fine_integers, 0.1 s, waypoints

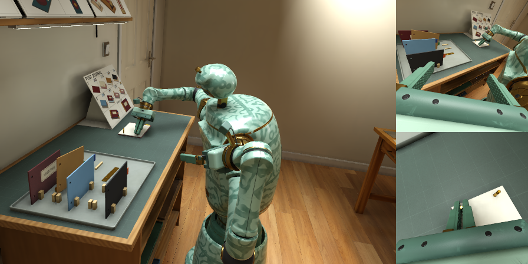R 456 -369 31, 31 52 -79, 85 -52 0, 5. L 301 307 245, 46 -83 -32, -87 -49 1, 110. Base. Camera 519 1095 632, -23 -90 -37, -97 21 11
45561,-36861,3088,-23621,-13226,-7975,514,30084,30733,24537,18638,-10802,13337,11000,0,0,0

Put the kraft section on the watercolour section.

46171,-31122,3107,-23622,-13274,-8015,0,30074,30714,24507,18634,-10803,13342,11000,-18,-8,-8
